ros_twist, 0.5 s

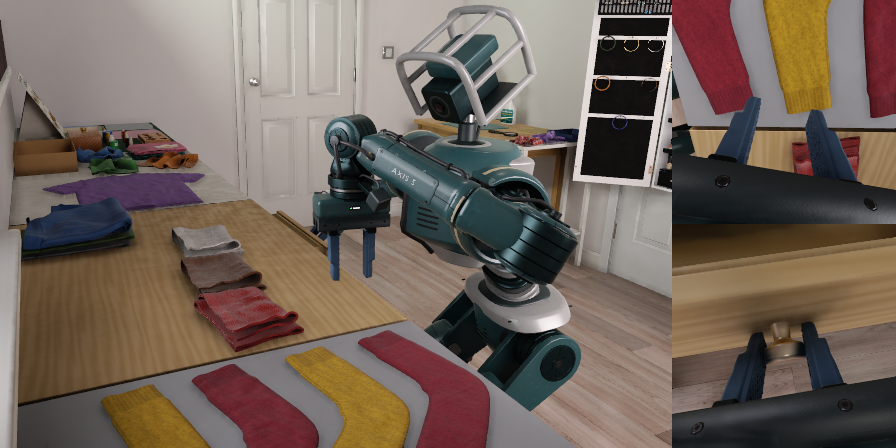R 267 -552 709, 68 2 -74, 22 -96 17, 31. L 360 327 980, -1 2 -100, 100 0 -1, 41. Base. Camera 584 1188 1337, -21 -93 -30, -98 22 1

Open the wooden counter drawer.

right_twist: {linear: {x: -0.082, y: -0.019, z: 0.000}, angular: {x: 0.00, y: 0.00, z: 0.00}}
right_gripper: {position: 0.000}
left_twist: {linear: {x: 0.000, y: 0.000, z: 0.000}, angular: {x: 0.00, y: 0.00, z: 0.00}}
left_gripper: {position: 0.041}
cmd_vel: {linear: {x: 0.000, y: 0.000}, angular: {z: 0.000}}
